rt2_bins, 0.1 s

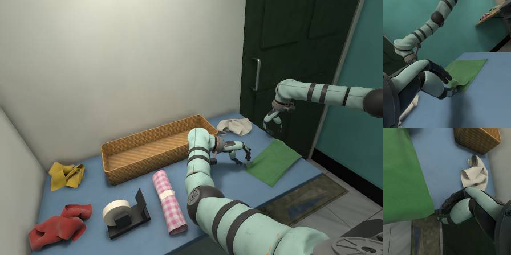R 635 -219 816, -29 -29 -91, 64 65 -42, 19, tips 13 23 105, 18 55 105, 4 55 106. L 550 19 820, -23 -38 -89, 12 90 -42, 19, tips 13 -24 104, 17 -55 105, 3 -55 105. Base. Camera 98 397 1370, 77 -30 -56, -42 -91 -8

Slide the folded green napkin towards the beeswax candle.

0 130 126 131 130 125 129 195 128 128 128 128 128 128 128 128 128 130 131 132 130 126 132 196 128 128 128 128 128 128 128 128 128 128 128 128
